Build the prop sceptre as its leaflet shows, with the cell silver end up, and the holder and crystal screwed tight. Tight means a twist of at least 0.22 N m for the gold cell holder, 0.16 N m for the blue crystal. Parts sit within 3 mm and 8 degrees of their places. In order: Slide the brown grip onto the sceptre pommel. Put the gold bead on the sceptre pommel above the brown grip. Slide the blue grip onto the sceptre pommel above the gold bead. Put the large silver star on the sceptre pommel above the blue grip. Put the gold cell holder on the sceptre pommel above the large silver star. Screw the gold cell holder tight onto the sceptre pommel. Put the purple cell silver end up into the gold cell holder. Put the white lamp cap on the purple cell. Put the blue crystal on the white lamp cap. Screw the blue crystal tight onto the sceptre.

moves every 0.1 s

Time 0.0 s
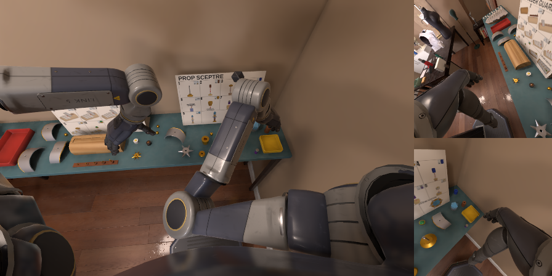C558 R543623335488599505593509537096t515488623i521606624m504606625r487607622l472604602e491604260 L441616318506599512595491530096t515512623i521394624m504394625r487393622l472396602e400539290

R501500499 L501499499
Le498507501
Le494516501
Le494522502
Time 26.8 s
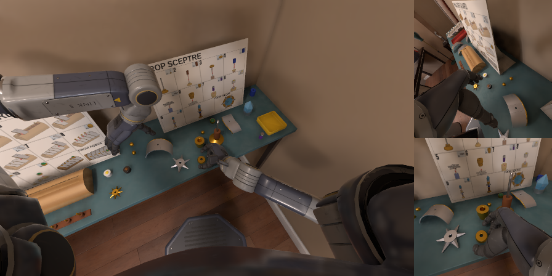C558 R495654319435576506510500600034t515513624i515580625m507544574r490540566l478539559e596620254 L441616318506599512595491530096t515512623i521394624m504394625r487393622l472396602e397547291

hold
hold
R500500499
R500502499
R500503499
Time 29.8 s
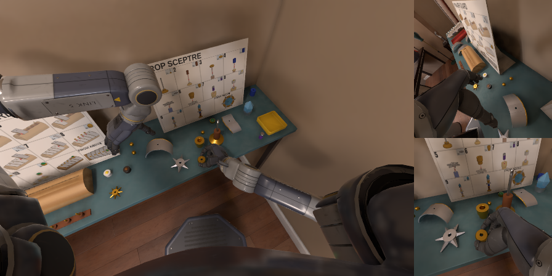C558 R495655319434575506510500600018t516523624i515568625m507544574r490540565l478539559e597620255 L441616318506599512595491530096t515512623i521394624m504394625r487393622l472396602e397547291

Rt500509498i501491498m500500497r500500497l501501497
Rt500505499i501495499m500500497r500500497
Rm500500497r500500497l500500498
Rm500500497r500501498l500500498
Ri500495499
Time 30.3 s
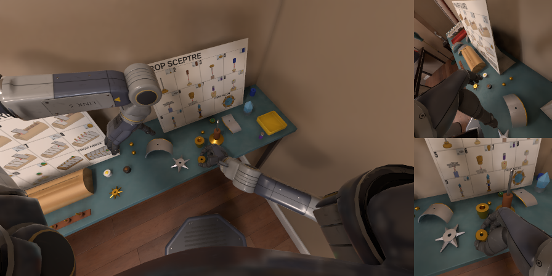C558 R495655319434575506510500600017t516523624i516568625m507544568r490540560l479540555e597620255 L441616318506599512595491530096t515512623i521394624m504394625r487393622l472396602e397547291

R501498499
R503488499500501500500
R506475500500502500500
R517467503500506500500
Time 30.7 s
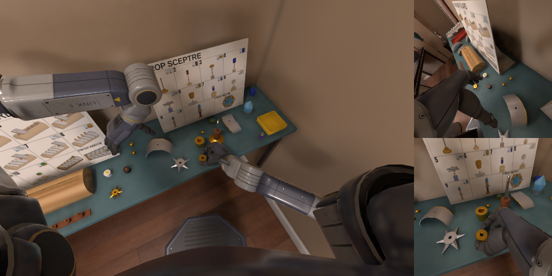C558 R496650319435575507511500599016t516524624i515567625m507544567r490541560l479540554e598619255 L441616318506599512595491530096t515512623i521394624m504394625r487393622l472396602e397547291

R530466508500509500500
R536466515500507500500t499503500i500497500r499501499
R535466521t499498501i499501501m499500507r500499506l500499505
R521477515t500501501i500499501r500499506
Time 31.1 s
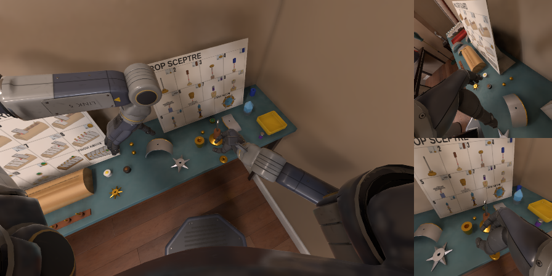C558 R510635326436575513520500598009t515529623i515563625m507543569r490541561l479540555e606612255 L441616318506599512595491530096t515512623i521394624m504394625r487393622l472396602e397547291

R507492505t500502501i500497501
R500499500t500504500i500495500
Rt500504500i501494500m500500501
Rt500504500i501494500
